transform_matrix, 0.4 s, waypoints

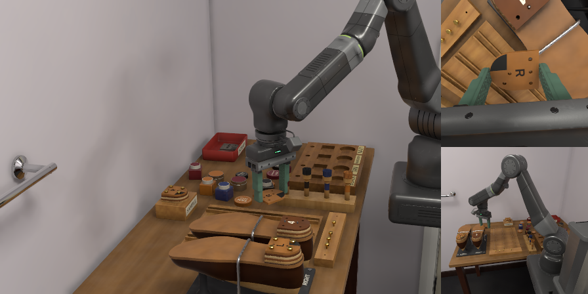R 425 403 192, 0 0 -100, 59 80 0, 64. Base. Camera 128 1652 783, 30 -89 -35, -95 -30 -4
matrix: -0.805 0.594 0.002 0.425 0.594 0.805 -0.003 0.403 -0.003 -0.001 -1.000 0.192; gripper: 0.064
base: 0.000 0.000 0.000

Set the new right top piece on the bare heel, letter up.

matrix: -0.309 0.951 0.003 0.380 0.951 0.309 0.002 0.446 0.001 0.003 -1.000 0.196; gripper: 0.054
